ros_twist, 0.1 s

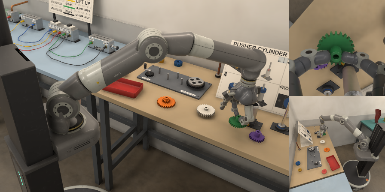R 673 -373 78, 0 0 -100, 42 91 0, 17, tips 0 -23 158, 30 95 176, 0 18 160, -30 95 176. Base. Camera -278 -891 863, 52 64 -56, 78 -62 2

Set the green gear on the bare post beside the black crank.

twist: {linear: {x: 0.010, y: 0.133, z: 0.007}, angular: {x: 0.01, y: 0.00, z: -0.25}}
gripper: {position: 0.003}
thumb: {thumb_x: 0.000, thumb_y: 0.000, thumb_z: 0.000}
index: {index_x: 0.000, index_y: 0.000, index_z: 0.000}
middle: {middle_x: 0.000, middle_y: 0.000, middle_z: 0.000}
ring: {ring_x: 0.000, ring_y: 0.000, ring_z: 0.000}
cmd_vel: {linear: {x: 0.000, y: 0.000}, angular: {z: 0.00}}
